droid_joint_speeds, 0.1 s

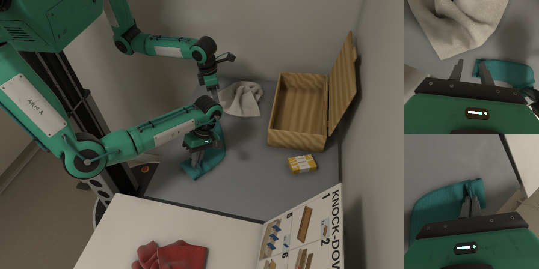R joints 22 10 -57 77 23 -105 87, 420 -86 848, -23 -31 -92, -54 -75 39, 4. L joints -7 8 -15 107 5 -92 39, 419 200 901, 10 0 -99, 39 -92 4, 40. Torso joints 913. Camera 706 -623 1616, -29 63 -72, 95 28 -13

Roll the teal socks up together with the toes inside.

[0.00, 0.00, 0.00, 0.00, 0.00, 0.00, 0.00, 0.64, 0.00, 0.00, 0.00, 0.00, 0.00, 0.00, 0.00, 0.67, 0.000]
